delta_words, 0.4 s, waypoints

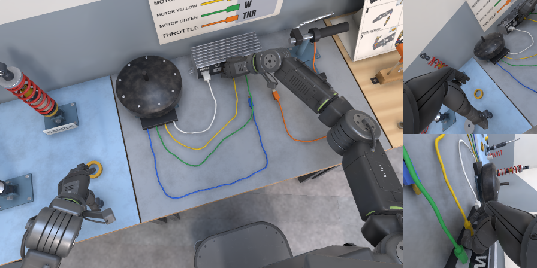R 73 874 543, -19 82 54, -96 -3 -29, 3, tips 15 27 91, 16 48 92, 5 37 53, -9 36 47, -18 35 43. L -271 675 105, 0 100 0, 28 0 -96, 81, tips 13 10 103, 18 -89 104, 3 -90 105, -11 -90 102, -24 -88 86. Base. Camera 1678, -3 94 34, 100 3 0

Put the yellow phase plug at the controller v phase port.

R right 2 up 1 near 2 tipaway 1 open 5t500497500i500502500m500500500r500500500l500500500 L away 1 B500500500
